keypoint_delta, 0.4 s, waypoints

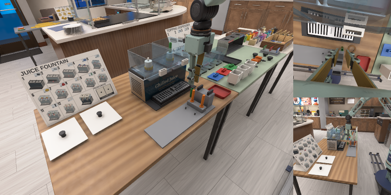R 236 436 714, 0 100 -1, 78 0 62, 31. Base. Camera 558, -4 61 79, 100 6 0

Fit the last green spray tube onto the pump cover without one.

R500528500500500501500500501 B500500500
